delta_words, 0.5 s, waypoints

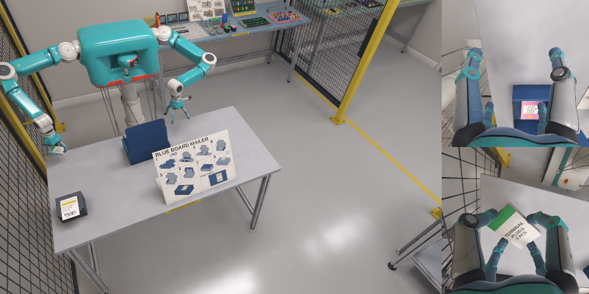R -860 1246 1081, 0 100 -1, 99 0 -10, 70, tips 0 -45 123, 33 0 122, 0 38 123, -27 0 121. L -209 1183 1351, 0 100 1, 95 1 -31, 126, tips 0 73 123, 72 0 124, 0 -72 124, -73 0 123. Base. Camera 2185, 4 74 68, 100 -5 0

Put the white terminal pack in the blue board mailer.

R right 135 up 26 away 49 ccw 11 close 15t500511499i491499498m500484496r503499499 L right 0t500500500i500500500m500500500r500500500 B500500500
